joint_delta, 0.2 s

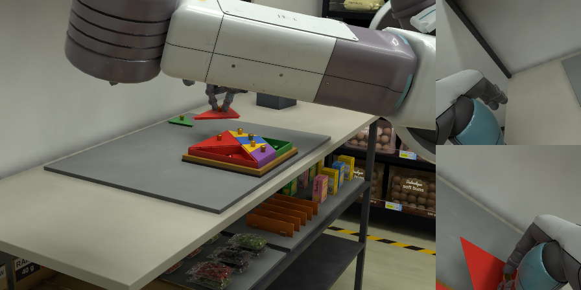R joints -22 72 53 110 62 -61 30, 564 -692 123, 5 -2 -100, 94 -34 5, 2, tips 21 41 154, 24 72 155, 9 55 79. L joints 128 27 -79 122 70 -101 91, 597 -63 325, -1 0 -100, -100 0 1, 119, tips 22 14 152, 30 -130 154, 6 -130 154. Torso joints 444. Camera 280 1070 549, 15 -94 -30, -99 -17 2

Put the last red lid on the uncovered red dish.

R493488511511576521381498t501508498i502491497m500500500 L499500499500499500500500
